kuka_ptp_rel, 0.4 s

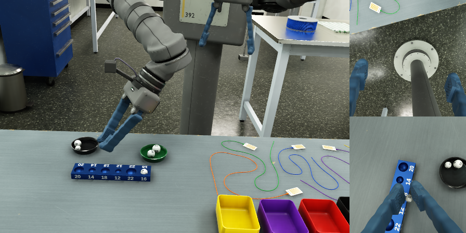R joints 95 -2 -120 51 -130 97 -99, 726 -103 74, 34 -47 -81, -80 -59 1, 10. L joints 111 38 -90 120 -106 113 -142, 399 117 245, 0 0 -100, -13 -99 0, 124. Camera 1300 179 480, -86 -19 -47, -24 97 6

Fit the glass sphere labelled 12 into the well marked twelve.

R: PTP_REL {A1 -1.82, A2 -1.64, A3 1.39, A4 -3.71, A5 0.72, A6 -5.53, A7 -5.33}
R: GRIP(7.3)
